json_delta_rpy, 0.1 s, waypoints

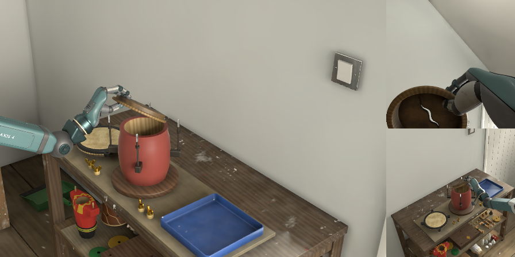R 663 -19 323, 99 -6 -16, 16 -1 99, 0, tips 14 36 123, 24 50 125, 7 52 124. Base. Camera -134 -1314 1029, 56 68 -47, 78 -62 2

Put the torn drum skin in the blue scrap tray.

{"arm": {"position": {"x": -0.8, "y": -0.2, "z": 18.4}, "rotation": {"roll": 0.0, "pitch": 0.1, "yaw": 0.1}, "thumb": {"thumb_x": 1.9, "thumb_y": 8.9, "thumb_z": -2.6}, "index": {"index_x": -2.7, "index_y": -6.4, "index_z": -2.1}, "middle": {"middle_x": -0.4, "middle_y": -3.5, "middle_z": -1.7}}, "base": {"forward": -0.6, "left": 0.0, "turn_left": 0.0}}
